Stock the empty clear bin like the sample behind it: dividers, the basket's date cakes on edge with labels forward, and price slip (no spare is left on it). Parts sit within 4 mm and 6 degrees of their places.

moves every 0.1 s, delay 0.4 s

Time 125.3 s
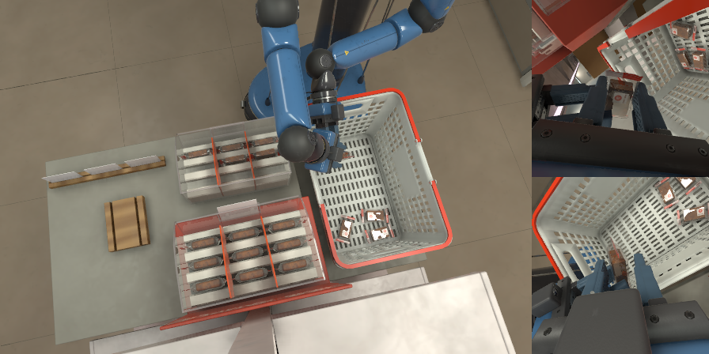C574 R546722328554583518479533408036e505672397 L542728331514539409563567539035e604702421

hold
hold
L500500500500500500521
hold
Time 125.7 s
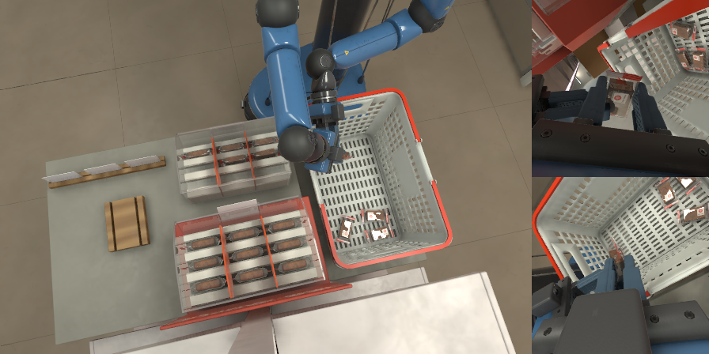C574 R546722328554583518479533408013e505672397 L542728331514539409563567539035e604702421

hold
hold
hold
hold
L500499502
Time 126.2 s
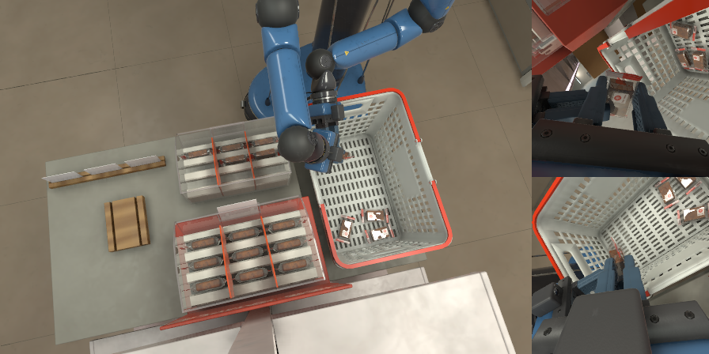C574 R546722328554583518479533408013e505672397 L542729331514539409563567539035e604702421

L498493515
R499499500 L496488528500501500500
R491492497498499501500 L497494521503504497500
R481483493496497503500 L500505504508508494500
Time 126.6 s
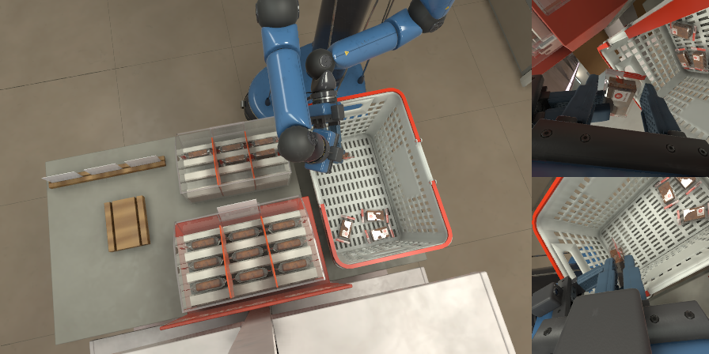C574 R546722328554583518479533408013e505672397 L542728331514539409563567539056e605702421

R471477489495496505500 L503512491510511492500
R465474486494495507500 L505515485511512491500
R460476485493494507500 L506517482511512491500
R457481486493494507500 L507517481510512491500
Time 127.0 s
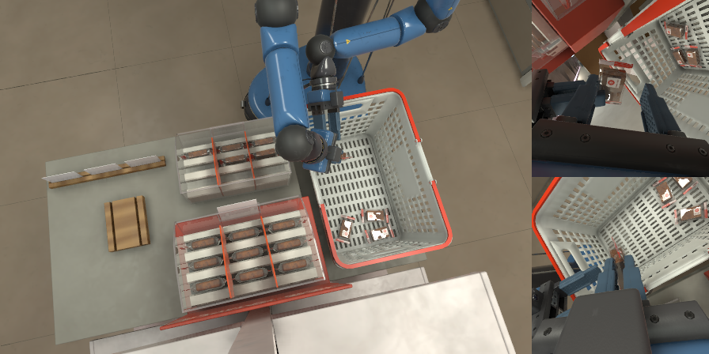C574 R544720327552584516480531407013e504672397 L541726339512542410567563539056e608702421

R454489489492494508500 L509518480509512491500
R452496492491493508500 L509520479509512490500
R451501496491493508500 L509522478510512490500
R451504500491494508500 L509524478510512491500
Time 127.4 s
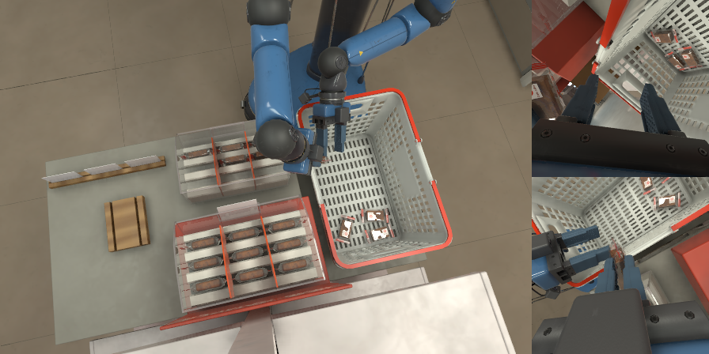C574 R525708320542590511486518403013e498667393 L544734331502558418583545534056e607701426

R451507504492494508500 L509525479510513491500
R451508507493493509500 L509526480510514492500
R452508510494493509500 L509526482510514492500
R453508512494493508500 L510526484510513493500
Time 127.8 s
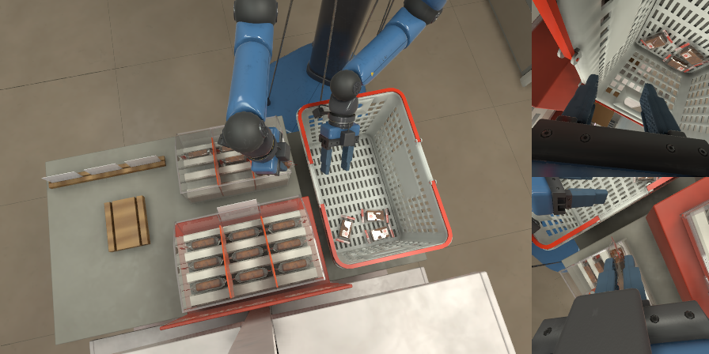C574 R503708318530595501494503400013e491670395 L548744321496569428593529523056e600702425

R454509512494493508500 L512525485510514493500
R455510513494494509500 L515524485509514493500
R458511513494494508500 L518522486509514492500
R462511511494494507500 L521521487509514492500
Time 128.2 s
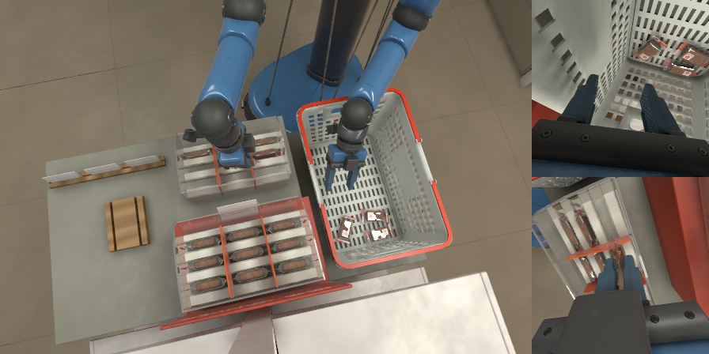C574 R484711321519598495504494400013e486674399 L552755314492579439598517508056e595703421

R468509509495495506500 L523522487509513493500
R476507507496497505500 L523523487509511493500
R486504504498498503500 L515523489506507495500
L506522491502503497500
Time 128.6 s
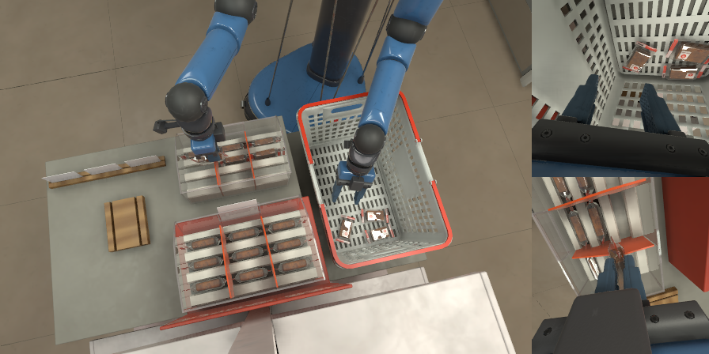C574 R465716326509599486515485402013e481680407 L559765307489588454599506489056e590703411

L502514495501501499500
R501500501 L500504498
hold
hold
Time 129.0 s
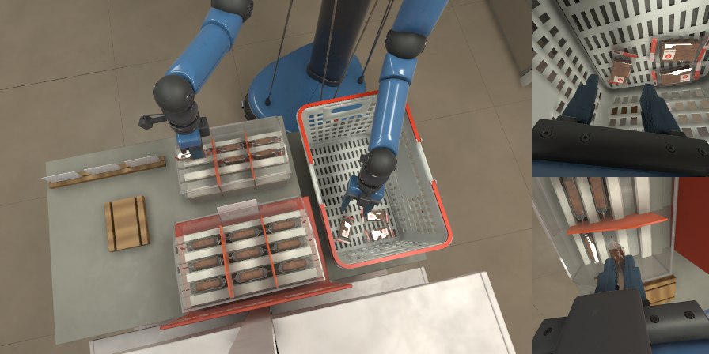C574 R456719328504598482521482404013e478683411 L567776302491593465597501475056e588702399

hold
hold
hold
hold
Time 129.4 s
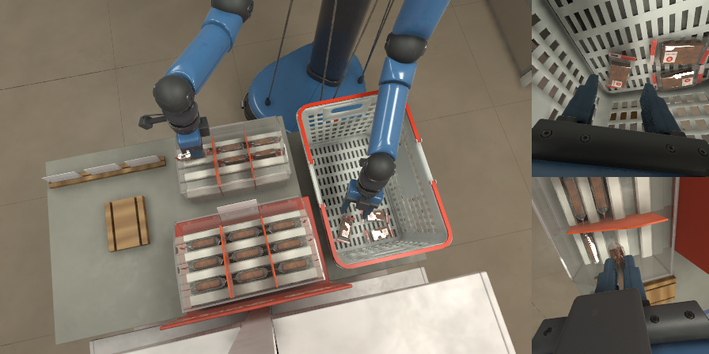C574 R456719328504598482521482404013e478684411 L567778301491593466597500475056e588701396

hold
hold
hold
hold
